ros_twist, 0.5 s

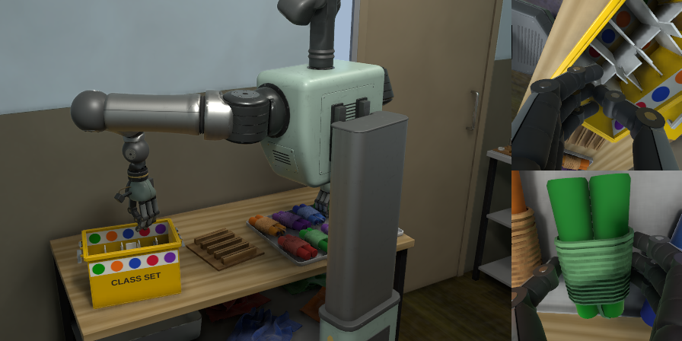R 485 -573 31, -1 -1 -100, 5 100 -1, 69, tips 0 -45 145, 23 42 147, 0 42 147, -23 42 147. L 486 296 244, 0 -1 -100, 97 25 0, 0, tips 0 5 143, 23 -3 146, 0 -9 149, -23 -3 146. Base. Camera -861 1020 963, 71 -62 -35, -66 -75 -1

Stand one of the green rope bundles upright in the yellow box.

right_twist: {linear: {x: 0.000, y: 0.000, z: 0.012}, angular: {x: 0.00, y: 0.00, z: 0.00}}
right_gripper: {position: 0.054}
right_thumb: {thumb_x: 0.000, thumb_y: 0.009, thumb_z: -0.004}
right_index: {index_x: 0.000, index_y: -0.013, index_z: -0.002}
right_middle: {middle_x: 0.000, middle_y: -0.013, middle_z: -0.002}
right_ring: {ring_x: 0.000, ring_y: -0.013, ring_z: -0.004}
left_twist: {linear: {x: 0.000, y: -0.003, z: 0.017}, angular: {x: 0.00, y: 0.00, z: -0.03}}
left_gripper: {position: 0.000}
left_thumb: {thumb_x: 0.000, thumb_y: 0.000, thumb_z: 0.000}
left_index: {index_x: 0.000, index_y: 0.000, index_z: 0.000}
left_middle: {middle_x: 0.000, middle_y: 0.000, middle_z: 0.000}
left_ring: {ring_x: 0.000, ring_y: 0.000, ring_z: 0.000}
cmd_vel: {linear: {x: 0.000, y: 0.000}, angular: {z: 0.000}}
